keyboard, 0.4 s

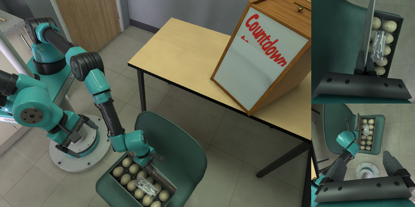R -238 585 271, 46 89 -8, -42 13 -90, 94. L -28 959 301, 31 89 -32, -64 -5 -76, 3. Camera 1629, 0 81 58, 100 0 0

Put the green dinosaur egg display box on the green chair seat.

L> a1 f52 s2 x3
